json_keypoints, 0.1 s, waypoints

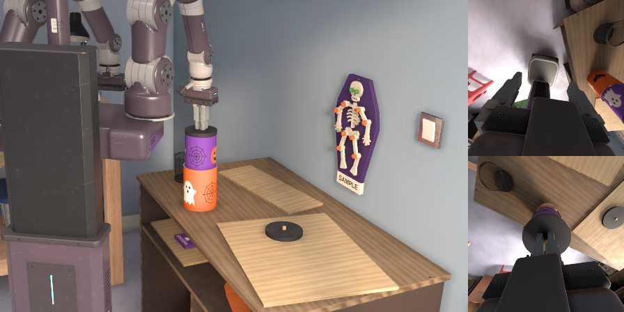R 336 -288 268, 7 -2 -100, -34 -94 0, 9. L 413 22 274, 0 0 -100, 0 -100 0, 94. Base. Camera -1471 -548 807, 94 8 -33, 10 -99 3
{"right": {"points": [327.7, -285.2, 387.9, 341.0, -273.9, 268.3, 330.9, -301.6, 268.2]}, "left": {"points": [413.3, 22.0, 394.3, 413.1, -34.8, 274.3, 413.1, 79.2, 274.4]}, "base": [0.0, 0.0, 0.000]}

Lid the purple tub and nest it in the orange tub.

{"right": {"points": [327.8, -284.9, 322.5, 339.7, -278.1, 202.8, 332.5, -297.2, 202.8]}, "left": {"points": [413.5, 22.0, 394.2, 413.4, -34.9, 274.2, 413.4, 79.1, 274.2]}}
